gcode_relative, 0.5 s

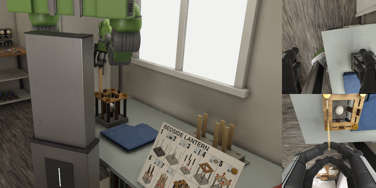R 541 155 382, -24 12 -96, -53 -85 2, 0, tips 18 -6 146, 18 8 147, -18 6 145, -18 -4 146. L 470 422 341, 0 -1 -100, 75 -66 0, 126, tips 18 74 147, 18 -74 147, -18 -74 147, -18 74 147. Base. Camera -1037 -604 826, 90 26 -34, 29 -95 4

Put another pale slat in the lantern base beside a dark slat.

T1 G91 G1 X0.1 Y0.1 Z-10.6
